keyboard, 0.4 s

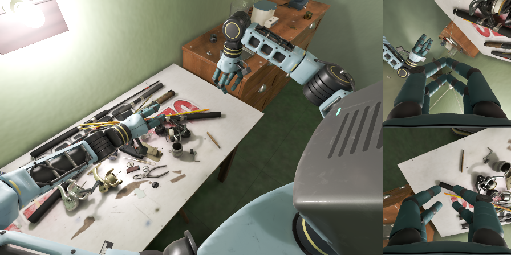R 146 505 608, 2 100 -3, -85 0 -52, 20, tips 19 -18 131, 19 18 131, -19 18 131, -19 -18 131. L -93 499 463, 60 20 77, -68 63 37, 0, tips 19 3 130, 19 -7 131, -19 -6 130, -19 4 131. Camera 734, 2 78 63, 100 -3 0

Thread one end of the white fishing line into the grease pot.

L> a2 f3
